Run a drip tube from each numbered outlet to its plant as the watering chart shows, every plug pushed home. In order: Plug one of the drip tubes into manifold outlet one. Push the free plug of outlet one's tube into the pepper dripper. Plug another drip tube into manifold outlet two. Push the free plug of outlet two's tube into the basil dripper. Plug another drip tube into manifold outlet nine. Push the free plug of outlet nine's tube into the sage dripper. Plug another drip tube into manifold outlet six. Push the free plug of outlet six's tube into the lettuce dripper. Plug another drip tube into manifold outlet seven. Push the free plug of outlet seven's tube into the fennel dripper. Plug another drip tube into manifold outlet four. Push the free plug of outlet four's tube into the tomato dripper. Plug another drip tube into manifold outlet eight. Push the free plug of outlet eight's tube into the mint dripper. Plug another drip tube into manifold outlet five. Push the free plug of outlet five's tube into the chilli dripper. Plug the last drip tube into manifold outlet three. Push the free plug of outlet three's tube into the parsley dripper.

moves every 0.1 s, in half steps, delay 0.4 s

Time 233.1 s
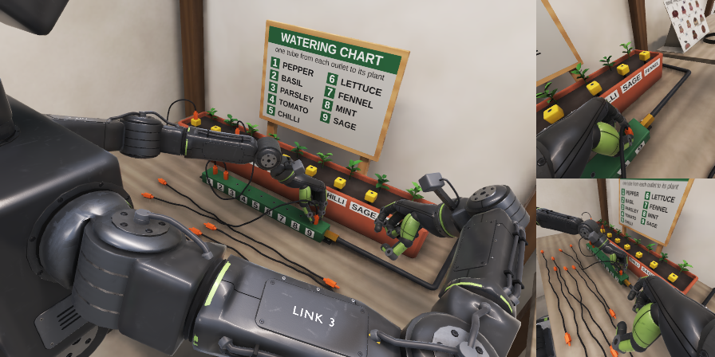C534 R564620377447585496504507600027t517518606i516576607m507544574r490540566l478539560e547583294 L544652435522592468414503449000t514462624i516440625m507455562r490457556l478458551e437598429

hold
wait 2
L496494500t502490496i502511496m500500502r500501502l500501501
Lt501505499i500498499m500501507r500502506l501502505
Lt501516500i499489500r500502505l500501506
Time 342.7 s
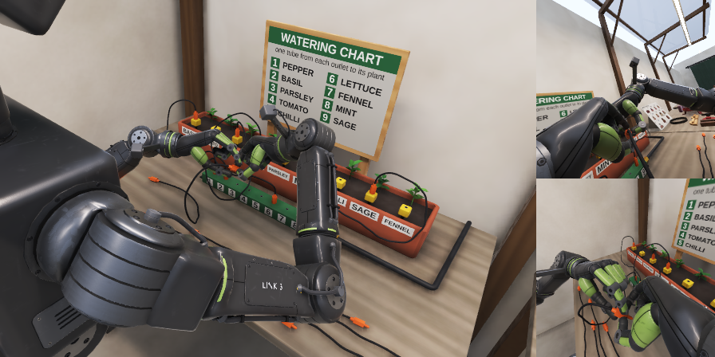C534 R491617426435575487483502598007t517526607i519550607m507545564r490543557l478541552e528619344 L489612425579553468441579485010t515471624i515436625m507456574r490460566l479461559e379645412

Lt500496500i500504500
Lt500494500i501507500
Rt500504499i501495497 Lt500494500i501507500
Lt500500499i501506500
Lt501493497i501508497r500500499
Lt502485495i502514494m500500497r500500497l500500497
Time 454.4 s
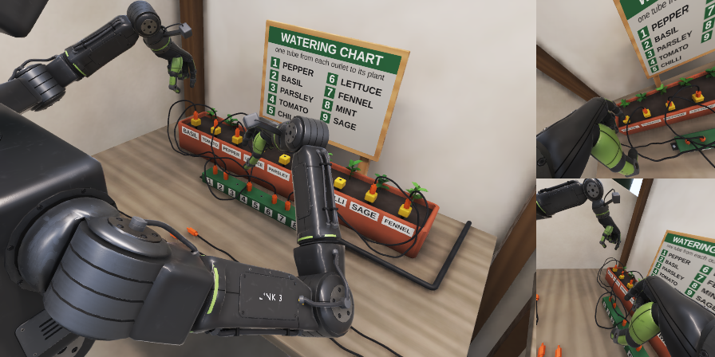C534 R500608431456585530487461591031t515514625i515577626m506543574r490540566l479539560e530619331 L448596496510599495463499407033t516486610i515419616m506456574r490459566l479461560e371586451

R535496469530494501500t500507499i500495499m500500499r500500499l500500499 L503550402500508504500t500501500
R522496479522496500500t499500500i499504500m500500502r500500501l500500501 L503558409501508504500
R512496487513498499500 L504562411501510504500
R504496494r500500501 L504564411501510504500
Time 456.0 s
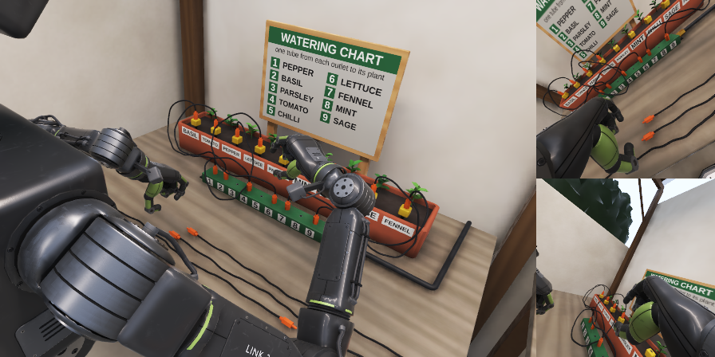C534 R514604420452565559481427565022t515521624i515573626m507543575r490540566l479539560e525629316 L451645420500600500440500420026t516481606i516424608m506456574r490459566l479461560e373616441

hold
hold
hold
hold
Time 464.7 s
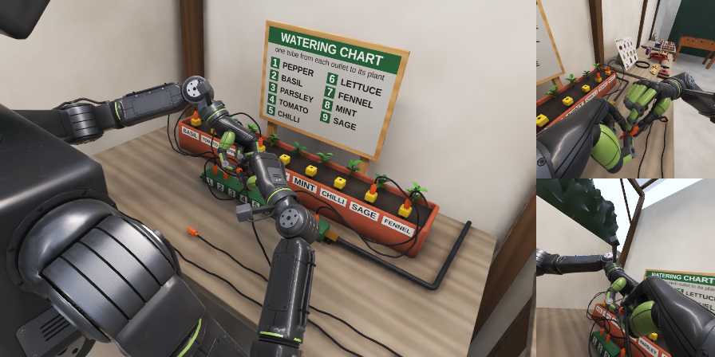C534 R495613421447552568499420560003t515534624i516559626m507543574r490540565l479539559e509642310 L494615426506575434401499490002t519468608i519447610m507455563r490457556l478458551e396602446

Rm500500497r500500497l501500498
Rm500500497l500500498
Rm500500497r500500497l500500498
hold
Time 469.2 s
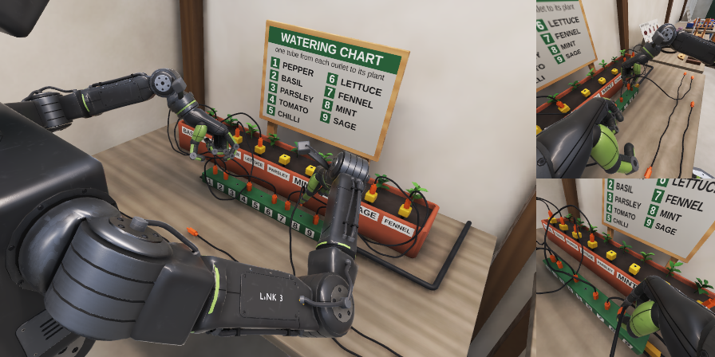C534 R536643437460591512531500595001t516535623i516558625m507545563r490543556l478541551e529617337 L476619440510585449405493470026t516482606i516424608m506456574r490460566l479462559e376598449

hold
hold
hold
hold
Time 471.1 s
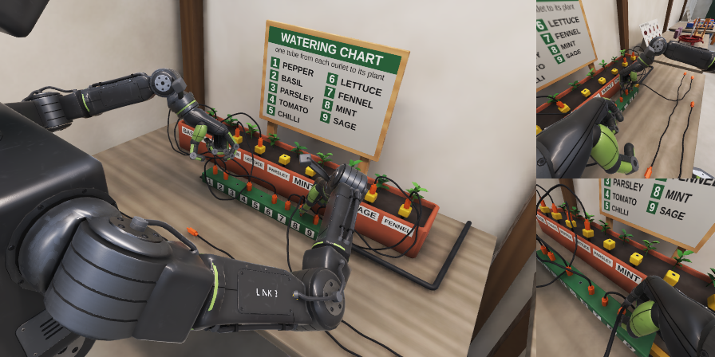C534 R537651439459590510531504595001t516535623i516558625m507545563r490543556l478541551e527618340 L476619440510585449405493470026t516482606i516424608m506456574r490460566l479462559e376598449

R499506498 L500498500
hold
R497506497
R497506497
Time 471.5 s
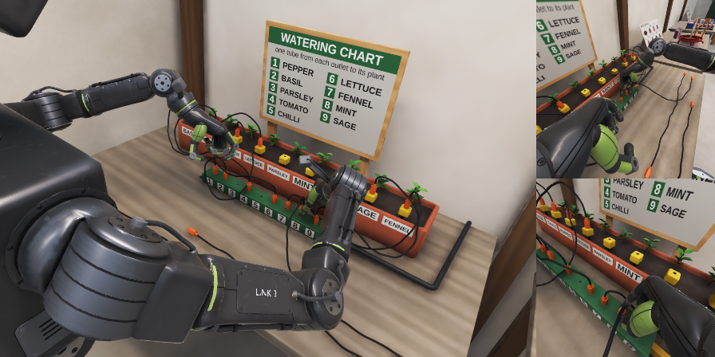C534 R537652439459591510531504595001t516536623i516558625m507545563r490543556l478541551e526618340 L476619440510585449405493470026t516482606i516424608m506456574r490460566l479462559e376598449

hold
hold
hold
R497508497t502521492i504479491
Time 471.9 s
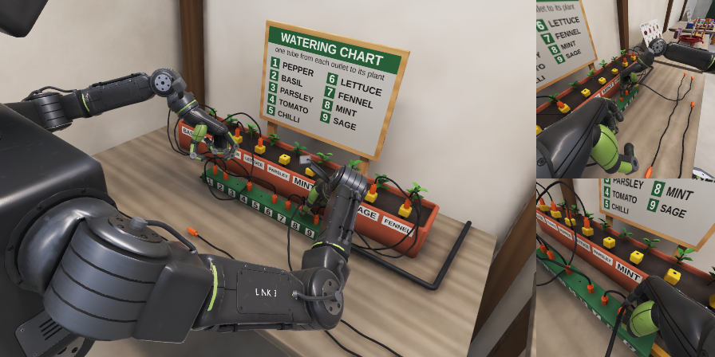C534 R537652439459591510531504595001t516536623i516558625m507545563r490543556l478541551e526618340 L476619440510585449405493470026t516482606i516424608m506456574r490460566l479462559e377598449

R496514495t502526489i505475488
R497522493i505474488
R497528493
R497530493t502526489
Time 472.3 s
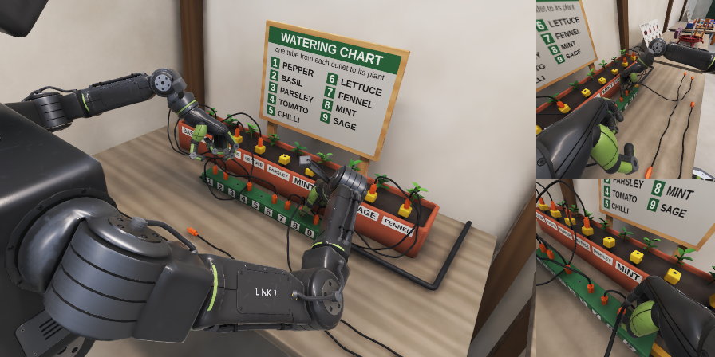C534 R537652439459591510531504595001t516536623i516558625m507545563r490543556l478541551e526618340 L476619440510585449405493470026t516482606i516424608m506456574r490460566l479462559e377598449

R495530493
R498518494
R498512494
R497504497
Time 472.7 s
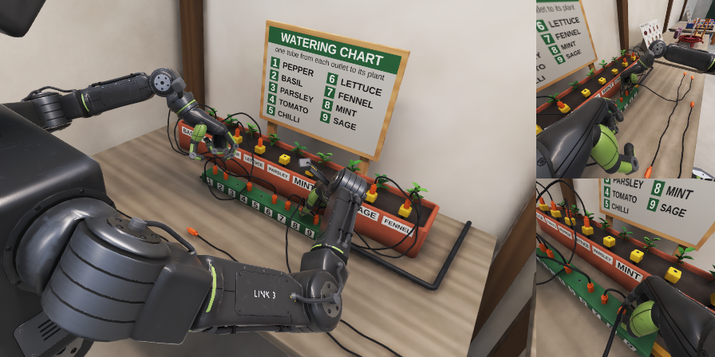C534 R537654439459590511531503595000t516536623i516558625m507545563r490543556l478541551e526619340 L476619440510585449405493470026t516482606i516424608m506456574r490460566l479462559e377598449

R497500497
R497498497t502527488i505473487
hold
hold
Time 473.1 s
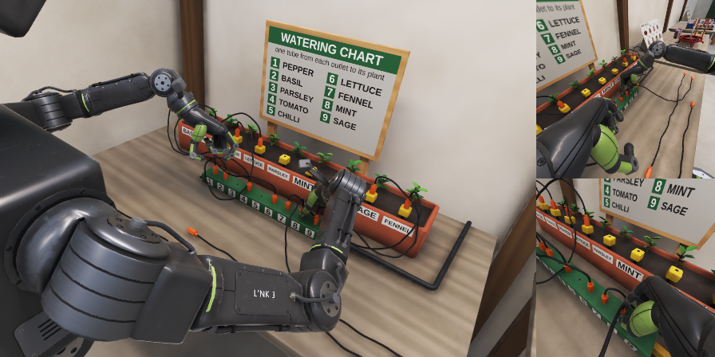C534 R537654439459591510531504595000t516536623i516557625m507545563r490543556l478541551e526619340 L476619441510585449405493470026t516482606i516424608m506456574r490460566l479462559e377598449

R499498496t502525490i504475489
R499494496t502523491i504477490
Rt502522491i504477490
R497494499t502521492i503477490
Rt502520492
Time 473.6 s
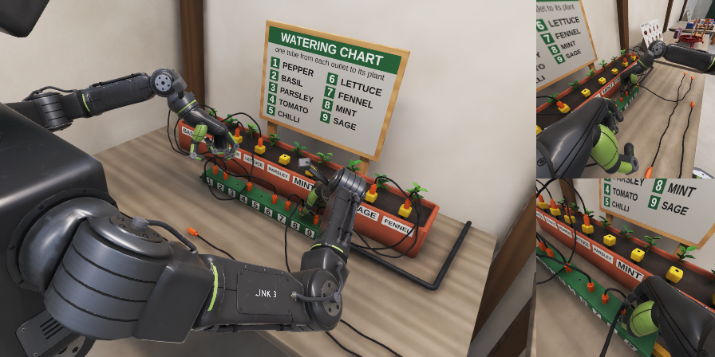C534 R537654439459591510531504595000t516536623i516558625m507545563r490543556l478541551e526619340 L477619440510585449405493470026t516482606i516424608m506456574r490460566l479462559e376598449

Ri504478491
Rt503520493
Ri504479492
hold
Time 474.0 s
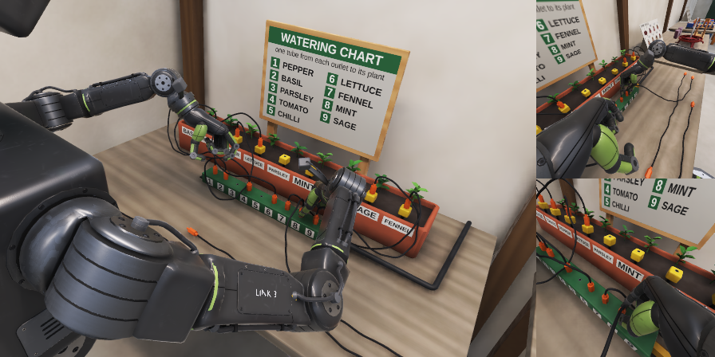C534 R537653439459591509531504595000t515536624i516558625m507545563r490543556l478541551e526618340 L477619441510585449405493470026t516482606i516424608m506456574r490460566l479462559e376598449

hold
R496494500
R496492500
hold
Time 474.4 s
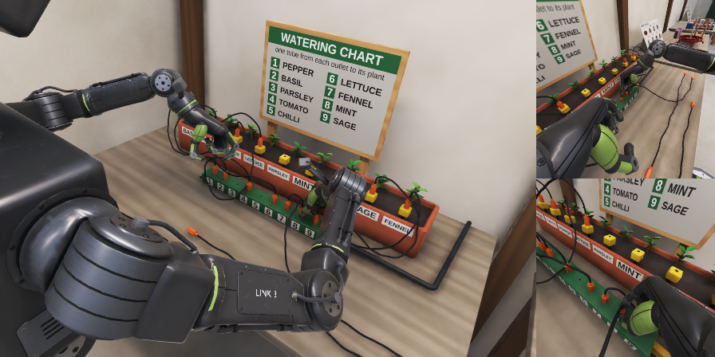C534 R537653439459591509531504595000t515537624i521558626m507545563r490543556l478541551e526618340 L477619440510585449405493470026t516482606i516424608m506456574r490460566l479462559e376598449

R498494501
hold
hold
hold
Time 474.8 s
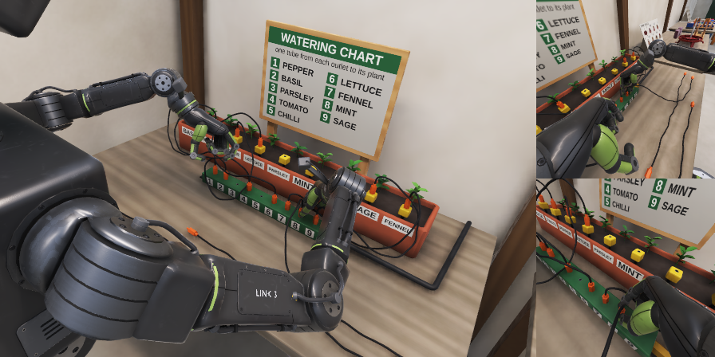C534 R537653439459591509531505595000t513537624i522557626m507545563r490543556l478541551e526618340 L477619440510585449405493470026t516482606i516424608m506456574r490460566l479462559e376598449

hold
hold
hold
Rt505517494i497481492
Rt503505498i495492496m500499504r500498503l501499502
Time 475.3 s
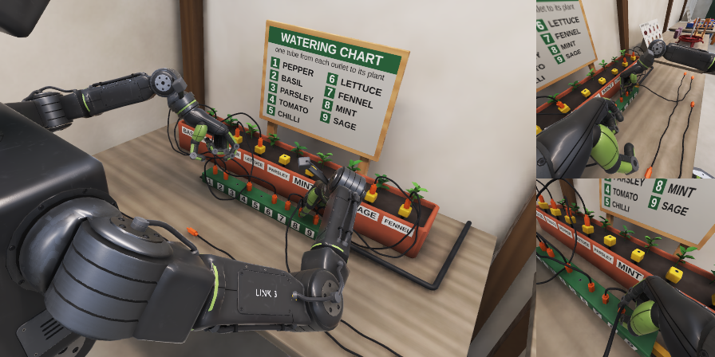C534 R537653439459591509531505595000t512537624i522557626m507545563r490543556l478541551e526618340 L477619440510585449405493470026t516482606i516424608m506456574r490460566l479462559e376598449

R497496499t503490500i494508499m500498508r500498507l501498506
Rt504484501i496515500m499499507r500498506l501498507
Rt504484501i497517500m499501505
Ri499512500m499501505r500500502l500500503
Rt500497500i499504500m500500502r500500502l500500502
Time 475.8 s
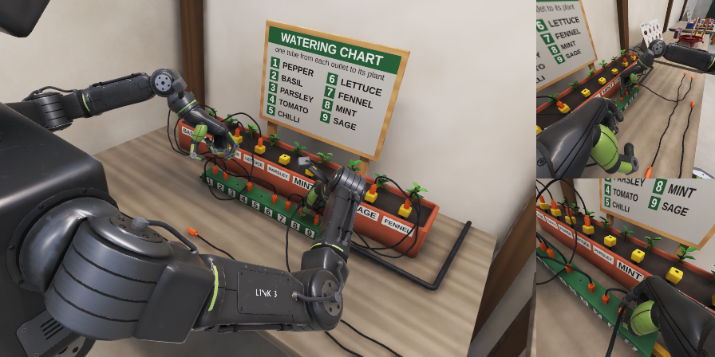C534 R537653439459591509531504595000t511535624i518558626m507544565r490542557l478541552e526618340 L477619440510585449405493470026t516482606i516424608m506456574r490460566l479462559e376598449

Rm500500502r500500502
R499498496i500499500m500500501r500500502
R500494496
R504486494r500499501
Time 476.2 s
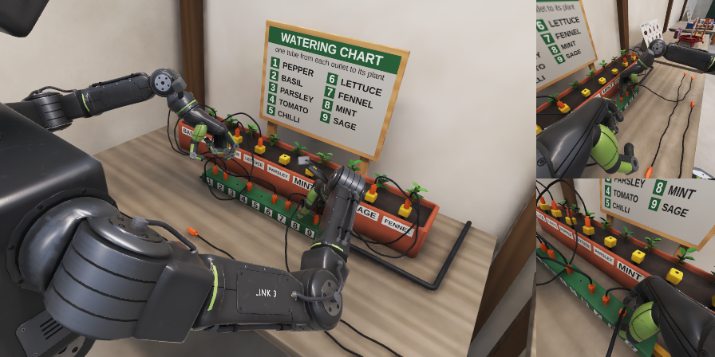C534 R537653439459591509531504595024t515519625i515574625m506544573r490541563l479539559e526618340 L476619440510585449405493470026t516482606i516424608m506456574r490460566l479462559e376598449

R509474490
R511456485
R512434480
R513418478499500498500
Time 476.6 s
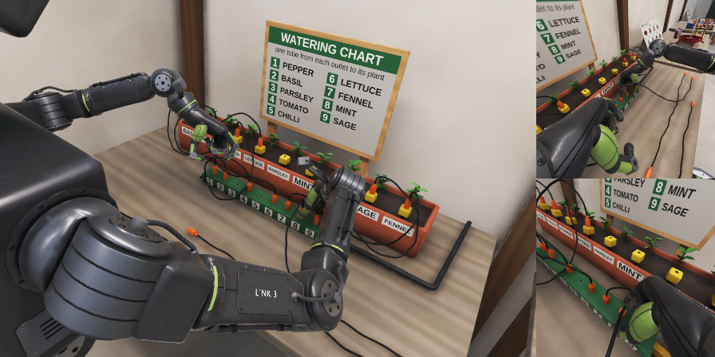C534 R537652439459591509531504595023t515520625i515573625m506543574r490541565l479539560e527618340 L476619441510585449405493470026t516482606i516424608m506456574r490460566l479462559e376598449

R517406476497500493500
R524402478494498485500
R532406479492498480500
R532420483492500480500
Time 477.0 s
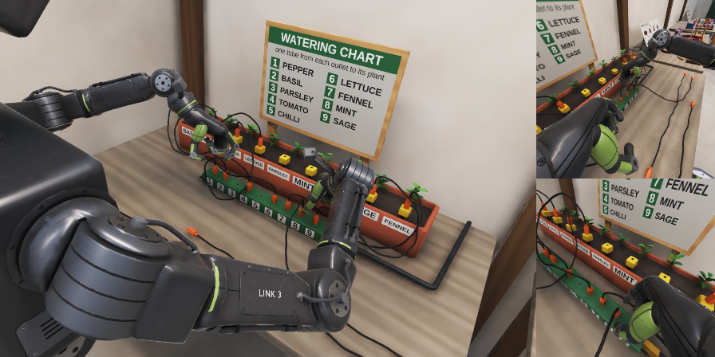C534 R540641436459591509531504595023t515520625i515573625m506544574r490540566l479539560e530614338 L477619440510585449405493470026t516482606i516424608m506456574r490460566l479462559e376598449

R525442486493500483500
R513464490496500491500
R505482496
hold
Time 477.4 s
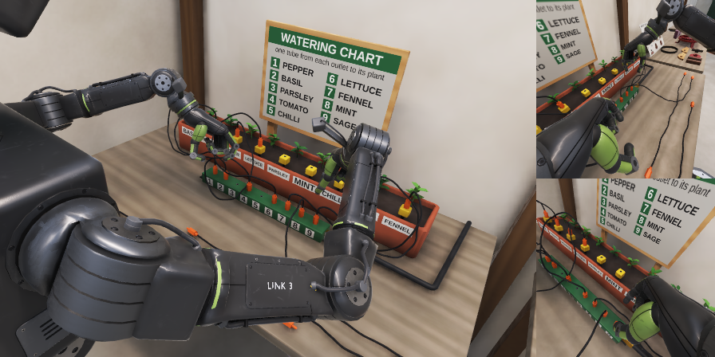C534 R546621431470595505531504595023t515520625i515573625m506544574r490540566l479539560e536603339 L477619440510585449405493470026t516482606i516424608m506456574r490460566l479462559e376598449

hold
hold
hold
R499500498
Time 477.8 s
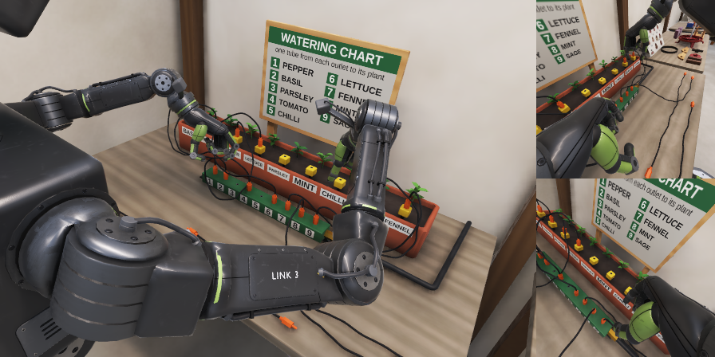C534 R550615430476597503532505595023t515520625i515573625m506544574r490540566l479539560e537600339 L477619440510585449405493470026t516482606i516424608m506456574r490460566l479462559e376598449

hold
hold
hold
hold
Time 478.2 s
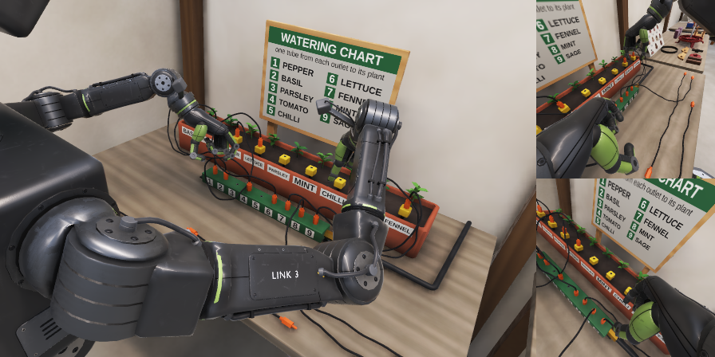C534 R550615430476597503532505595023t515520625i515573625m506544574r490540566l479539560e537600339 L477619440510585449405493470026t516482606i516424608m506456574r490460566l479462559e376598449

hold
Ri500501500
Rt500494501i500508501
Rt500482501i500520501
Rt500473500i500524500
Rt500473497i500524497
Rt500483497
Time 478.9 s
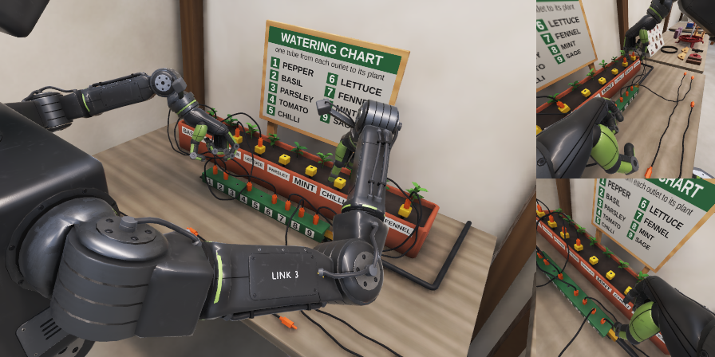C534 R550615430476597503532505595024t515520625i515574625m506544574r490540566l479539560e537600339 L477619440510585449405493470026t516482606i516424608m506456574r490460566l479462559e376598449

hold
hold
hold
hold
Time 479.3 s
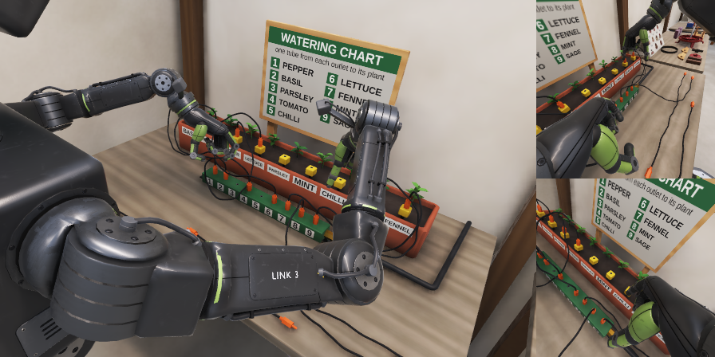C534 R550615430476597503532505595066t515492624i515601625m506544574r490540566l479539560e537600339 L477619440510585449405493470026t516482606i516424608m506456574r490460566l479462559e376598449

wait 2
Lt500500501i500500501
Lt501504508i499494509
Lt503513515i498483516
Lt501523516i499478515
Lt498526509i500478506
Lt500518502i501488500
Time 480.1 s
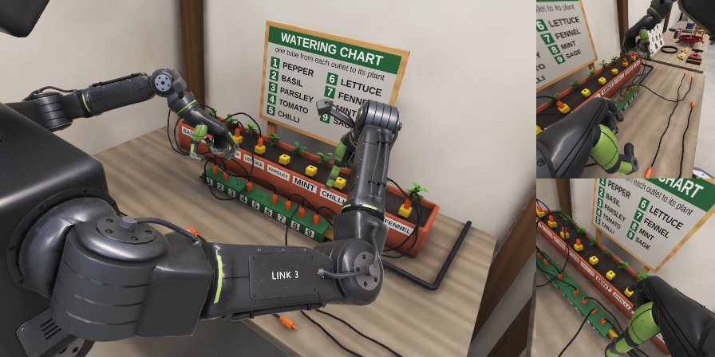C534 R550615430476597503532505595072t515488623i515606624m506544574r490540566l479539560e537600339 L477619440510585449405493470027t516482607i516424609m506456574r490460566l479462559e376598449

Lt498508499i501494499
Lt499503499
hold
hold
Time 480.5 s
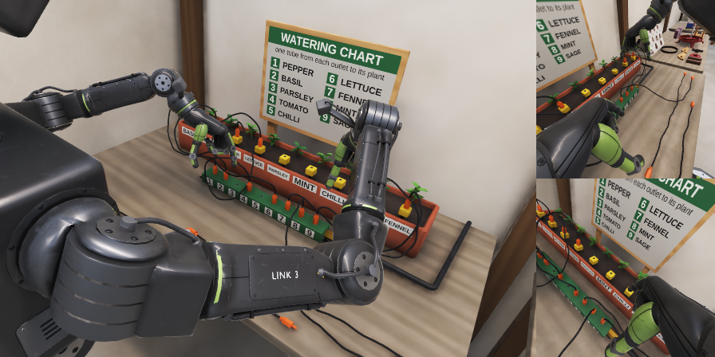C534 R550615430476597503532505595072t515488623i515606624m506544574r490540566l479539560e537600339 L477619440510585449405493470065t517507624i514398625m506456574r490460566l479462559e376598449

hold
hold
R504500473500502496500t500510502i500490502 L500492500503502492500t500489501i500505501
R510502443500506494500t500516500i500482498 L500486500508504482500t500483501i500512501
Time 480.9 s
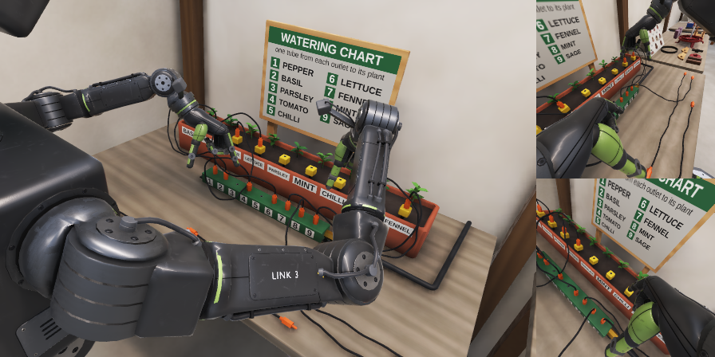C534 R550615430476597503532505595072t515488623i515606624m506544574r490540566l479539560e537600339 L477619440510585449405493470071t515512623i515396624m506456574r490460566l479462559e376598449

R517504416498508494500t500515499 L500480500511506474500t500484501i500512501
R520506402496508495500t500511495i500487489e521508410 L503476501514506469500t500486500
R521508395498510494500t500510489i501488485e517506401 L503478503515508466500t500486500i500508499
R522508392498510494500t501511485i501489487 L501478504514508464500t500487500i500510499
R522506392496510495500t501510487i501497493 L501476504514508464500t500489500i500510499
